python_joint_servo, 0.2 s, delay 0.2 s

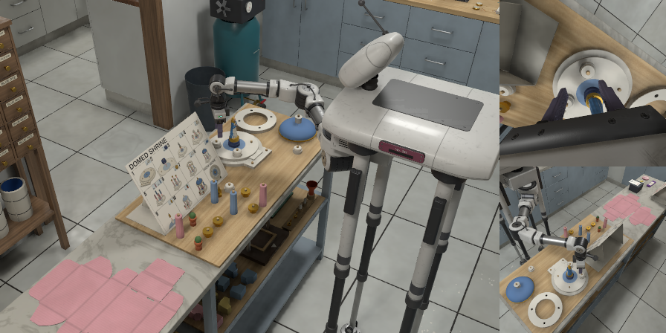R joints 51 95 -87 79 -85 93 -14, 828 -111 134, 1 0 -100, 68 -73 0, 58. Torso joints 666. Base. Camera -309 1522 1477, 41 -68 -61, -86 -52 0
arm.servo_j([0.883, 1.666, -1.525, 1.382, -1.487, 1.624, -0.242])
arm.gripper.move(0.058)
torso.move(0.666)
base.move(0.000, 0.000, 0.000)

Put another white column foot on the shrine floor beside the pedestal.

arm.servo_j([1.041, 1.690, -1.466, 1.773, -1.429, 1.653, 0.080])
torso.move(0.665)
